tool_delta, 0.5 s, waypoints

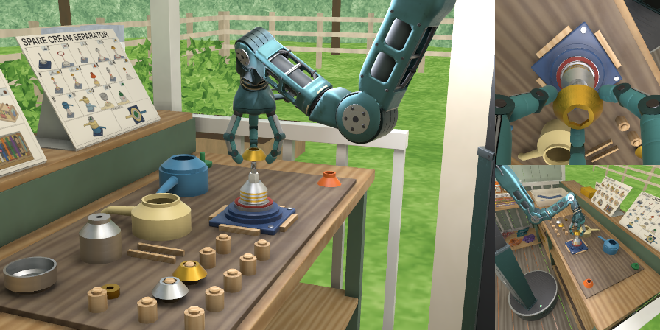R 15 329 1329, 0 100 0, 1 0 -100, 56, tips 0 -35 152, 32 18 152, -32 18 152. Base. Camera 491, 0 26 97, 100 0 0

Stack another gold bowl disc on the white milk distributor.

R499500553499502504497t500502500i498499499m502499499 B500500500
